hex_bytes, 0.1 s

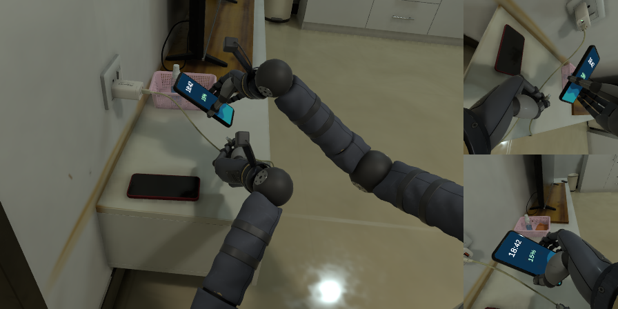R -11 447 769, -65 75 13, 16 -3 99, 72, tips 3 5 123, 21 91 126, 5 92 125, -11 94 121, -27 88 109. L 52 517 684, 17 11 98, 84 -54 -8, 0, tips 25 -43 123, 21 -56 127, 4 -46 124, -11 -42 118, -27 -49 109. Camera 983, 5 62 78, 100 -9 0

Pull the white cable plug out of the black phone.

7B485784182074F7A16798008008008008008008008008008008008008008008007E88347BF7E580681EFFF800800800800800800800800800800800800800800800
